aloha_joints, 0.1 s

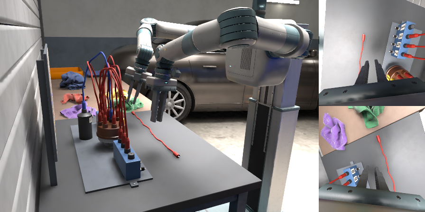R joints 102 43 -117 117 73 -73 15, 596 -258 120, 24 -14 -96, -85 45 -28, 22. L joints 98 24 -109 108 83 -75 15, 591 78 130, 16 5 -99, 93 33 17, 22. Torso joints 739. Base. Camera 964 982 471, -38 -88 -28, -92 39 2
[1.716, 0.410, -1.894, 1.886, 1.445, -1.312, 0.261, 0.17, 1.787, 0.746, -2.050, 2.036, 1.277, -1.280, 0.262, 0.17, 0.739, 0.000, 0.000, 0.000]

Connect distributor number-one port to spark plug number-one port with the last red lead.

[1.718, 0.339, -1.946, 1.846, 1.507, -1.420, 0.182, 0.17, 1.802, 0.709, -2.102, 2.008, 1.349, -1.370, 0.095, 0.17, 0.739, 0.000, 0.000, 0.000]
